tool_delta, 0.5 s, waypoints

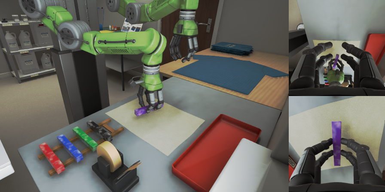R 25 366 580, -1 100 1, -56 -1 83, 14, tips 18 -14 146, 18 15 146, -18 15 146, -18 -15 146. L 164 200 716, 0 100 0, 72 0 -70, 23, tips 18 20 147, 18 -19 146, -18 -19 146, -18 19 146. Base. Camera 425, 1 48 88, 100 -1 0

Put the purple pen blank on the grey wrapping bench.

R474495538500500478486t500520491i500471485m500471485r500527486 L500499499500500500501t500500500i500500500m500500500r500501500 B500500500
